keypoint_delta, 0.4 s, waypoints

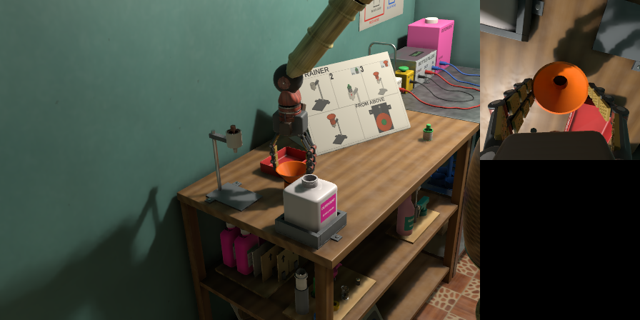R 100 680 1284, 1 100 0, -89 1 45, 97. Base. Camera 761, -4 45 89, 100 9 0

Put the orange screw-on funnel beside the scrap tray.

R500501500516500494485500507 B501500500
